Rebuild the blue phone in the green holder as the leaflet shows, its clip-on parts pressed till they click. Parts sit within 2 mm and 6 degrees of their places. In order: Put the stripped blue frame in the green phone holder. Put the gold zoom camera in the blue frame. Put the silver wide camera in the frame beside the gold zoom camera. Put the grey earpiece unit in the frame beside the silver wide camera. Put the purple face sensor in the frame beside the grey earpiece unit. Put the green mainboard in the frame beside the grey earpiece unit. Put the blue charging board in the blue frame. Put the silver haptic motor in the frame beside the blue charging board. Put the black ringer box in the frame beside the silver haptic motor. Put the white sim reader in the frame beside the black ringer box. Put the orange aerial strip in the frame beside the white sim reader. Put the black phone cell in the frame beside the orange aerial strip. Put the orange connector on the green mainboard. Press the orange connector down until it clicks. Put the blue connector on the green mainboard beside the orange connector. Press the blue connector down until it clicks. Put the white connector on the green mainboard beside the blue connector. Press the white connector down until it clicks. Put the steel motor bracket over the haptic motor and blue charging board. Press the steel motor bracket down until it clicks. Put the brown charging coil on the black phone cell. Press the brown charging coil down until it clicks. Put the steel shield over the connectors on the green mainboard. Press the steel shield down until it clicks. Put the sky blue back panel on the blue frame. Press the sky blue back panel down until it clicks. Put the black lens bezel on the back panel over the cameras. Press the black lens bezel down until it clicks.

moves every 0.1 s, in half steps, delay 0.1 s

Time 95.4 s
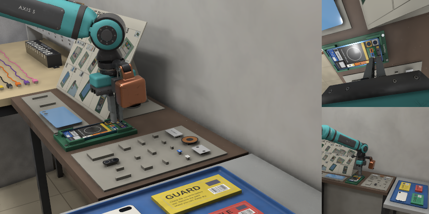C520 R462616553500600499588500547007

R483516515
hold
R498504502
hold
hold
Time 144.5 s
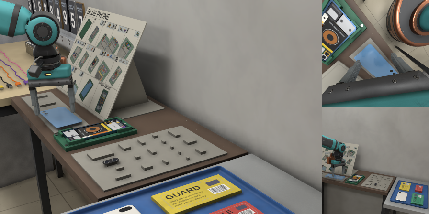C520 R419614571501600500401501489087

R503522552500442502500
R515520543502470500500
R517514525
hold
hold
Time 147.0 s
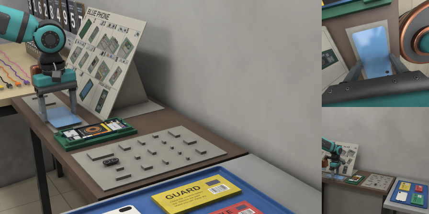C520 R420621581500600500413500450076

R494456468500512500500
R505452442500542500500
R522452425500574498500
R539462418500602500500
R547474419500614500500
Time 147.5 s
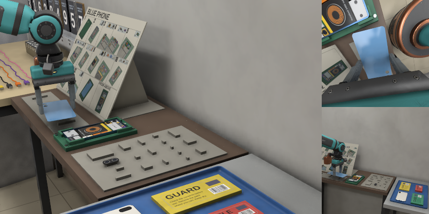C520 R421613572500600500404500473076

R553484423500620500500
R556490427498620500500
R562496430498622500500
R566502432498620500500
R574512434498610500500
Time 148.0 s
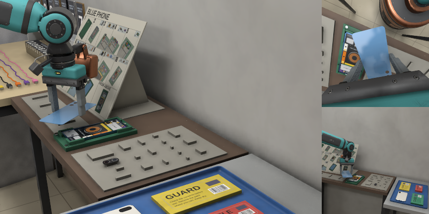C520 R432611558499600500415499553076

R578522442498594498500
R570532460498564498500
R555534477
R535530492
R516520499
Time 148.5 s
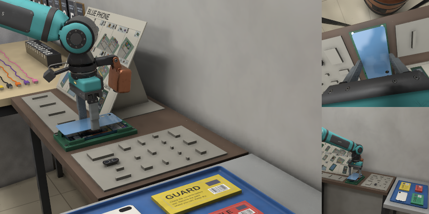C520 R446616548500600500452500588076

R504512500500500500500
hold
R498500500
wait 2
R502498502
R504500504
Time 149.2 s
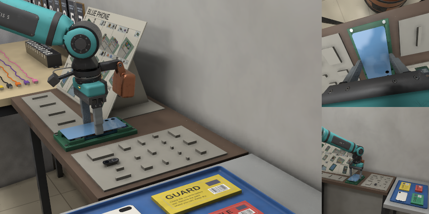C520 R448618548500600500453500588076

R504502506
R502502504500500498507
hold
hold
hold
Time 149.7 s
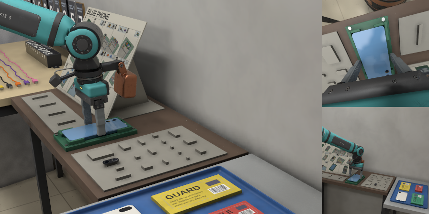C520 R449619549500600500453500588083

R498498500
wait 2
R498494500
R498490500500500500460
R496490500500500500460
R496492500500500500460
R496496500500500500460
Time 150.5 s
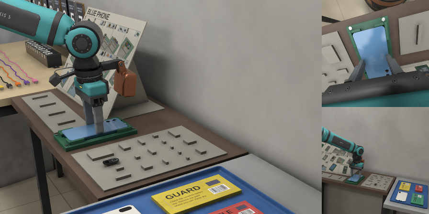C520 R449618549500600500453500588049

R498496500500500500463
hold
R498498500
R498502500
R498508500
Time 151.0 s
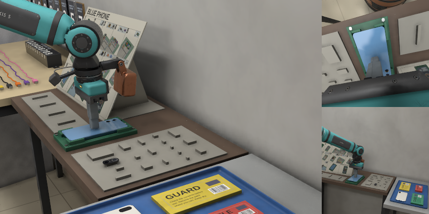C520 R449618549500600500453500588000

R498510500
R498512500
R498516500
R498520500
R498526500
R498530500
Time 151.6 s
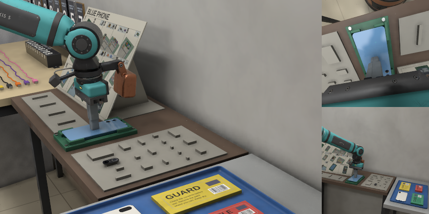C520 R449619549500600500453500588000

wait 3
R498514500
R498500500
R498492500
R498486498
R501476486500502500500
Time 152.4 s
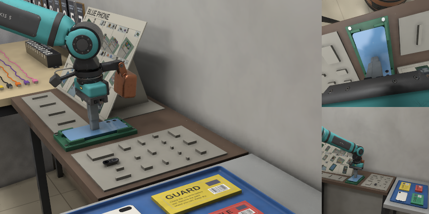C520 R449619549500600500453500588000

R506468470500510500540
R515468445500538500540
R523472421500570500535
R528480403500598500500
R528486397500612500500
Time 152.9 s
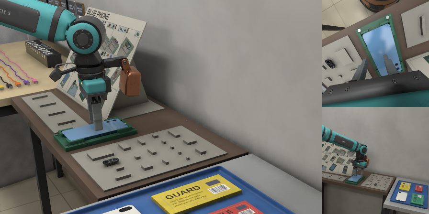C520 R452614540500600500474500597045

R530492400498618498500
R530496402498620500500
R530502400498622500500
R530506400498620500500
R528514401498608500500
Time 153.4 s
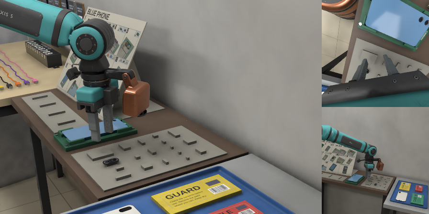C520 R458613520500600501553500585045

R528518407498592500500
R520524427498564500500
R515526447
R506518472
R501510486500504500500
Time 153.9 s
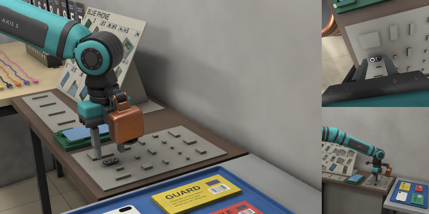C520 R463618505500600500588500548045

hold
hold
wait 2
R498502500
R498506500
R498510500
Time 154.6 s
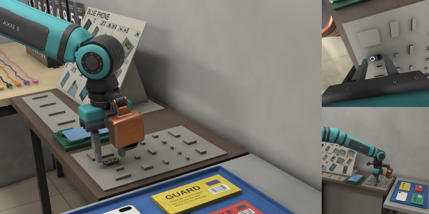C520 R463619503500600500588500547045

R498510500
R498506500
R498504500
hold
R498498500500500498490
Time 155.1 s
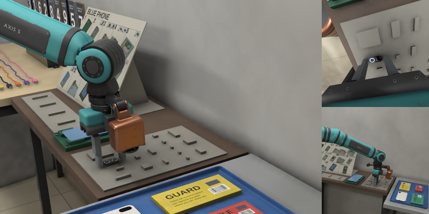C520 R463621503500600500588500547045

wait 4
R498498500500500500497
hold
hold
R498490500
R496480504
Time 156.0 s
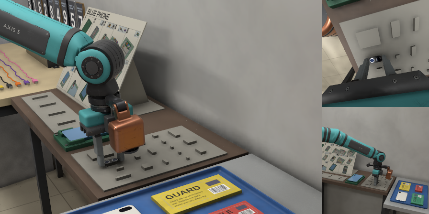C520 R463621503500600500588500547037

R495472522
R495466546
R493468582
R491472612
R490478634
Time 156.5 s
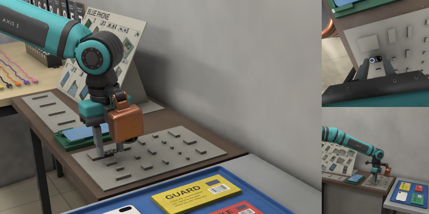C520 R463617509500600500588500547037

R490482644
R489488646
R489492646
R490498642
R490502634
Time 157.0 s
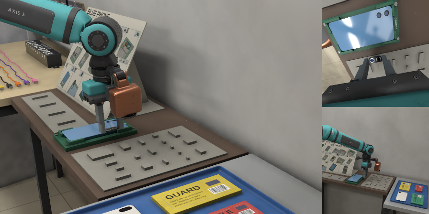C520 R461614537500600500588500547037

R491512612
R493518584
R495520548
R497516522
R498508508
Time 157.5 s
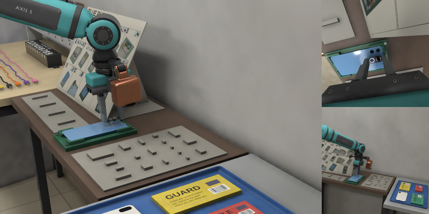C520 R460617558500600500588500547037

R498502502500500500500
hold
hold
hold
R494498508
R491498517
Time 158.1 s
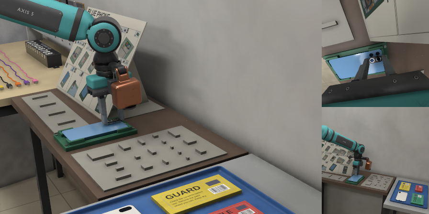C520 R460618559500600500588500547037

R489500519
R491500516
R493500510
R496500506500498500504
hold
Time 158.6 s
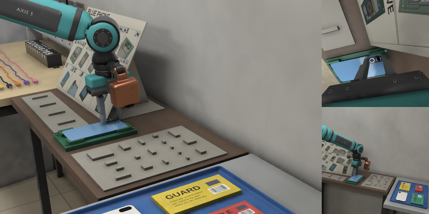C520 R459618561500600500588500547037

hold
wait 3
R496494500
R496492500500502500460
hold
R498494500
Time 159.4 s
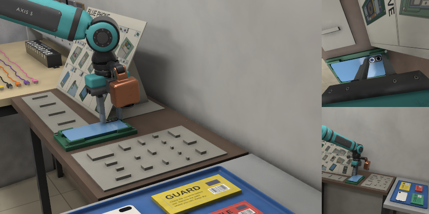C520 R459618562500600500588500547027

hold
hold
R498500500
R498506500
R498510500
R498512500
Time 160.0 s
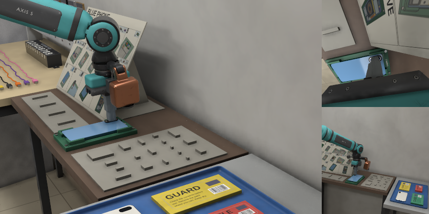C520 R459618562500600500588500547000

R496516500
R496518500
R496518500
R496518500
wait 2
R496508500
R496498500
R496492500
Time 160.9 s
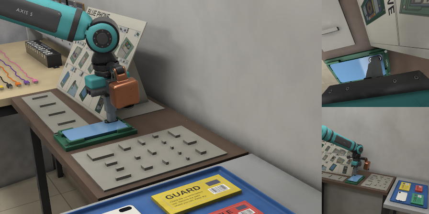C520 R459619562500600500588500547000

R496486500
R491472489
R483456477500500498540
R471434452500500500540
R458418431500500500540
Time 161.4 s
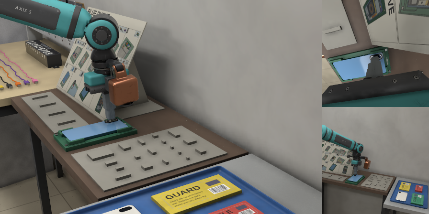C520 R458616560500600500588500547008

R451410415500500500540
R449414413500500500532
R456434425
R467456444
R480476467
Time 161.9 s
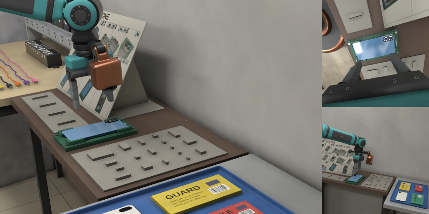C520 R450600545500600500588500547080

hold
hold
hold
hold
hold
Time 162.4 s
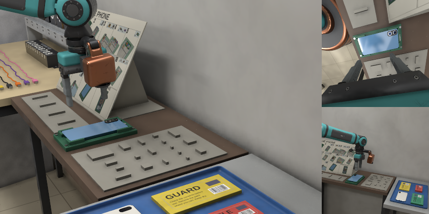C520 R447598541500600500588500547080

hold
hold
hold
hold
hold
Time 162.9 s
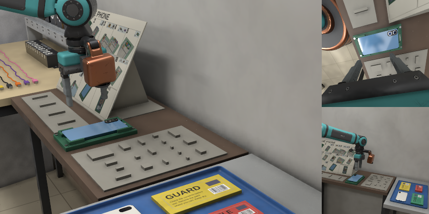C520 R447597541500600500588500547080

done
